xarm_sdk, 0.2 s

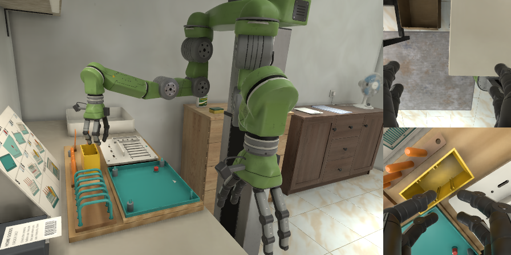R 541 -117 918, 0 1 -100, -56 -83 -1, 27, tips 19 -21 146, 18 22 146, -18 22 146, -18 -21 146. L 340 560 963, 0 0 -100, 0 -100 0, 126, tips 18 74 147, 18 -74 147, -18 -74 147, -18 74 147. Base. Camera 653 882 1274, -45 -85 -28, -89 45 7
right.set_servo_cartesian([541.0, -116.8, 918.4, -179.3, 0.4, -34.3])
right.set_gripper_position(183)
right.move_thumb(18.8, -21.5, 146.2)
right.move_index(18.4, 21.7, 146.4)
right.move_middle(-18.4, 21.7, 146.4)
right.move_ring(-18.4, -21.5, 146.0)
left.set_servo_cartesian([339.7, 560.2, 963.2, 180.0, 0.0, 0.0])
left.set_gripper_position(850)
left.move_thumb(18.4, 74.0, 146.6)
left.move_index(18.4, -74.1, 146.5)
left.move_middle(-18.4, -74.1, 146.5)
left.move_ring(-18.4, 74.1, 146.5)
base.move(0.0, 0.0, 0.0)

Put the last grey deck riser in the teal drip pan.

right.set_servo_cartesian([572.4, -165.5, 923.6, -179.4, -0.1, -43.5])
right.set_gripper_position(182)
right.move_thumb(18.7, -20.8, 146.2)
right.move_index(18.4, 21.4, 146.3)
right.move_middle(-18.4, 21.4, 145.9)
right.move_ring(-18.4, -21.5, 145.9)
left.set_servo_cartesian([339.5, 560.3, 963.2, 180.0, 0.0, 0.0])
